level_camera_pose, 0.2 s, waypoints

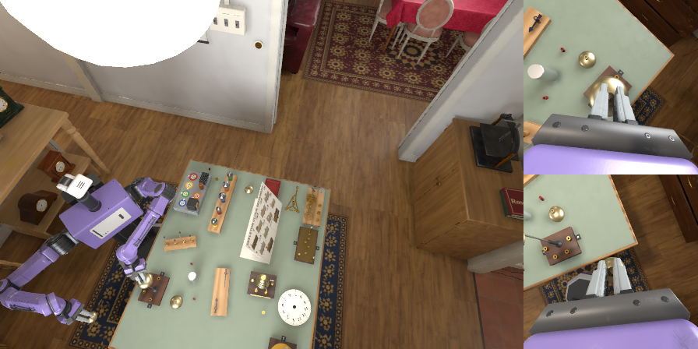R -801 1539 81, 40 89 -19, -43 0 -90, 15. L -586 1564 258, 17 86 -47, -94 0 -34, 15. Base. Camera 1795, 2 86 50, 100 -3 0
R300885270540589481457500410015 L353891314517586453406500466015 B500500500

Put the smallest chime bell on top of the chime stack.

R300885270541589481457500410000 L355894310517586452406500466000
